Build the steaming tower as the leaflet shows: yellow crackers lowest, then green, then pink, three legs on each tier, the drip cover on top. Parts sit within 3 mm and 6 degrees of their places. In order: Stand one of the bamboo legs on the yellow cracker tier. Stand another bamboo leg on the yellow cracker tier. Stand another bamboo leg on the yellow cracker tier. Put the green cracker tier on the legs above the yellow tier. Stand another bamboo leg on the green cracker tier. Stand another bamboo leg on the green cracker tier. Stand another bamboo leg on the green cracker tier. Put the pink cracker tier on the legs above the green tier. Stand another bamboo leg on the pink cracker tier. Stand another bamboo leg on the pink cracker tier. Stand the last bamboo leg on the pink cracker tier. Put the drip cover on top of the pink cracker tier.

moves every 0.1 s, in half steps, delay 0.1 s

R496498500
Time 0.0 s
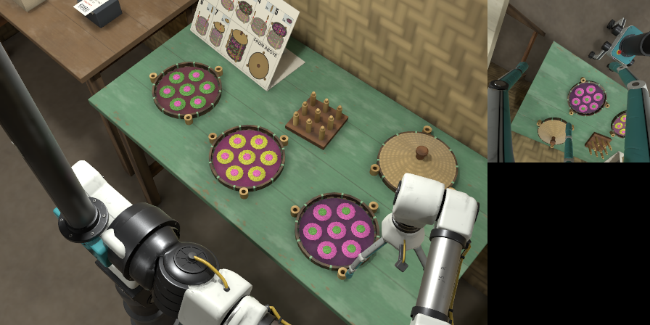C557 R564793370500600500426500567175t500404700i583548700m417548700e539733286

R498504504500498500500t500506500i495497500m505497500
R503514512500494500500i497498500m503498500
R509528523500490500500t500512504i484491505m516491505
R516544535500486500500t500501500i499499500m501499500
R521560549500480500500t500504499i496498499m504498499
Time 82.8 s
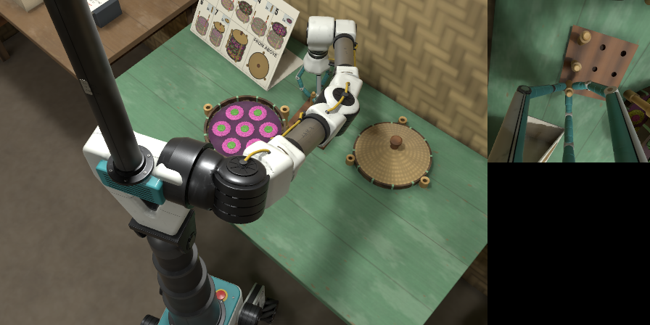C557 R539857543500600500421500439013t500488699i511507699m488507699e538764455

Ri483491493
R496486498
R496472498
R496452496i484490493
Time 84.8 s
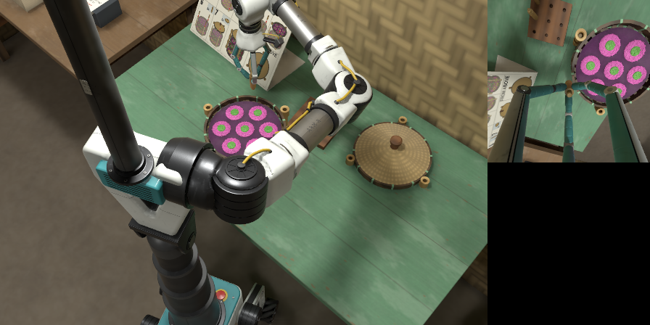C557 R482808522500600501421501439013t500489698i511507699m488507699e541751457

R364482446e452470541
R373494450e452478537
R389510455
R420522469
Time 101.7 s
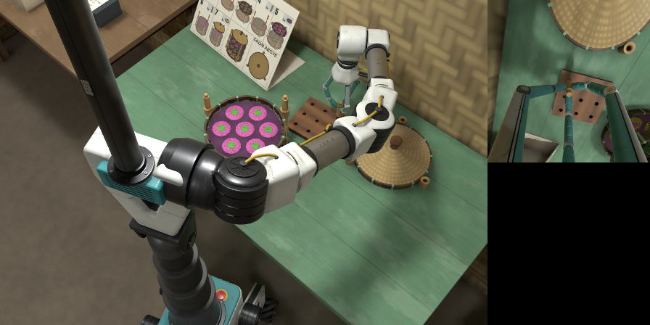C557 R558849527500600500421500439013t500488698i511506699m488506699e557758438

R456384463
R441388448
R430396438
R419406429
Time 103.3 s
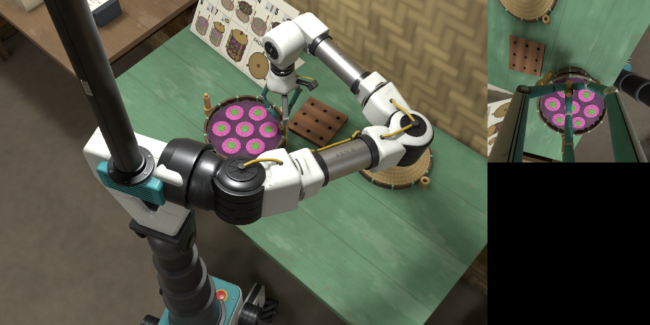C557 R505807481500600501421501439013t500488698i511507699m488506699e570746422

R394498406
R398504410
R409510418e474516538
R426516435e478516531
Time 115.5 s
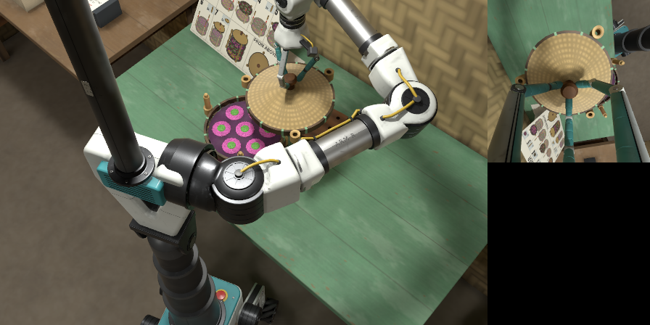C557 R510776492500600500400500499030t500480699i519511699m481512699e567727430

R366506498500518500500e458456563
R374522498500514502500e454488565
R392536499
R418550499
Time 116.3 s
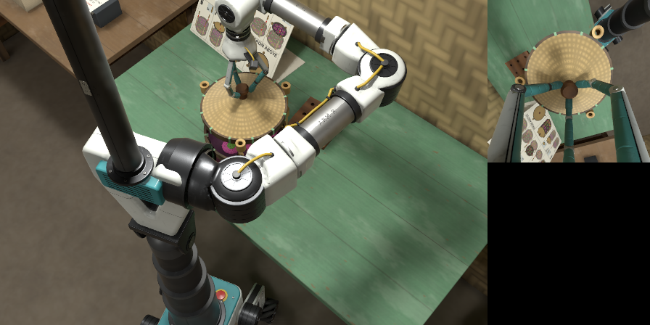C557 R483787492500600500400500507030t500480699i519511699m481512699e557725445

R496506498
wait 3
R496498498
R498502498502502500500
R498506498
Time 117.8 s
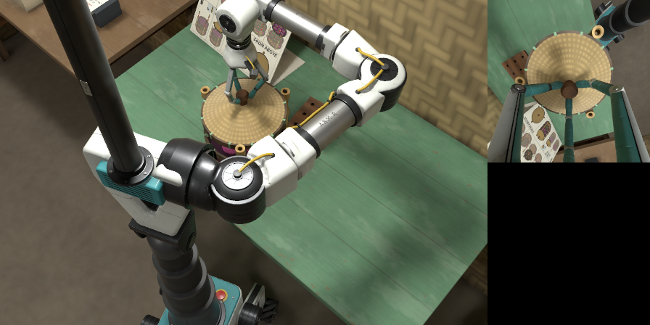C557 R483793493500600501400500508030t500480699i519511699m481512699e557728444

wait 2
Rt500511497i484491495m517489494
R498496500t500504499i494497498m506496498
R498494500t500499500i501500500m499500500
R498492498t500499500i501501500m499501500
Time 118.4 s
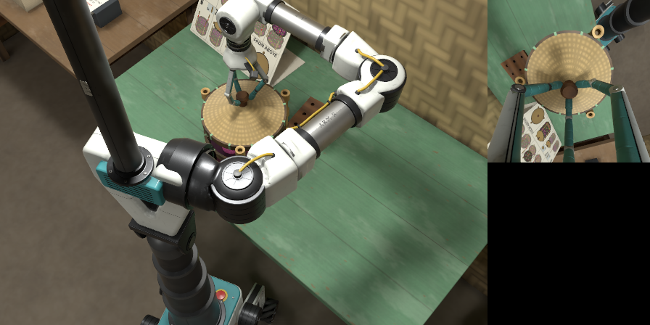C557 R483793493500600501400500508032t500479699i519512699m480512699e557728444

R498488498t500498500i501501500m499501500
R496482498t500498500i502501500m498501500
R496468498t500494500i505502500m495503500
R500454496t500489500i509505500m491505500
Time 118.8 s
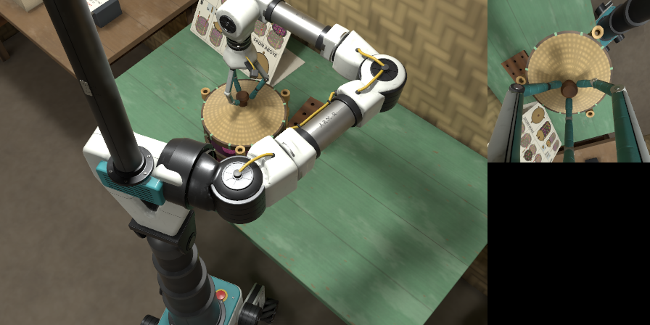C557 R483791493500600501400499508039t500475699i522513699m477514699e557727444

R513446483t500490500
R532446468i505503500
R557456444
R576468427
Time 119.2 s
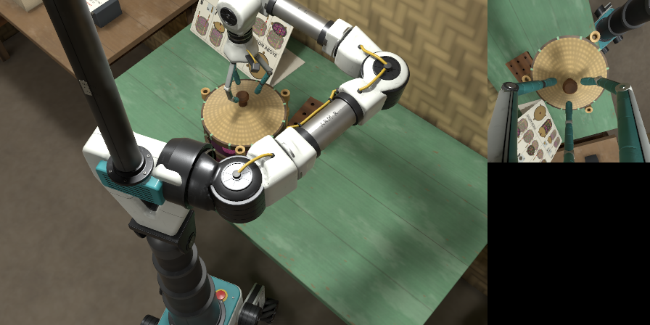C557 R487783489500600501400500508057t500465699i530518699m470518699e561724439

R581482423
R576490427
R558498440498500500500
R541500457
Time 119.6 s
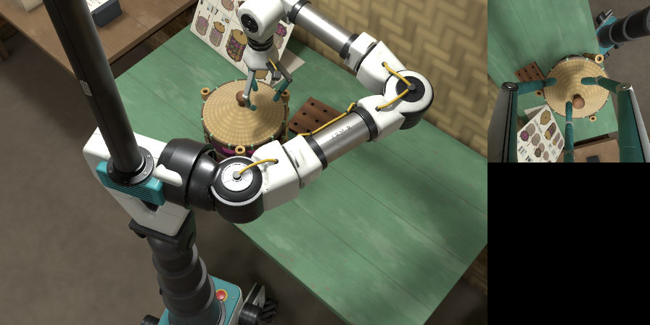C557 R499781478499600502400499508058t500465699i530518699m470518699e570724424

R522500475
hold
hold
hold
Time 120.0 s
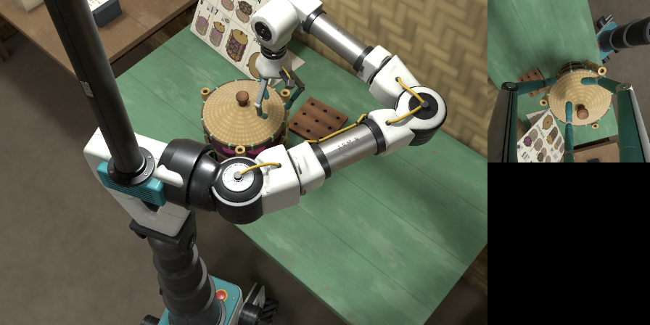C557 R503781474499600501400499508058t500465699i530518699m470518699e572725420

hold
hold
hold
hold
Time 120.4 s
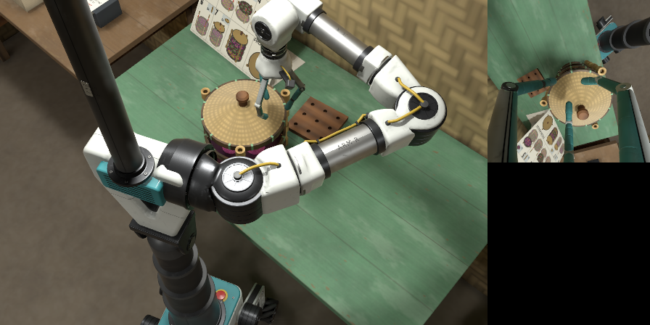C557 R503781474499600501400499508058t500465699i530518699m470518699e572725420

hold
hold
hold
hold
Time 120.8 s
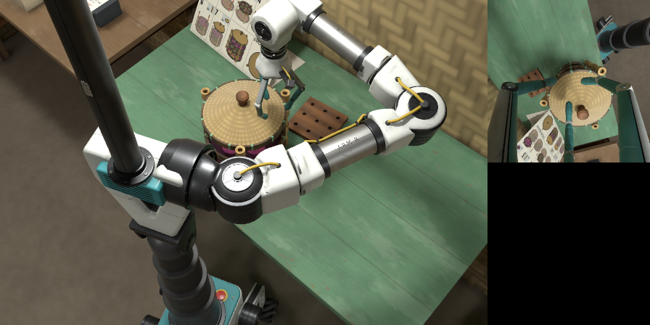C557 R503781474499600501400499508058t500465699i530518699m470518699e572725420

done
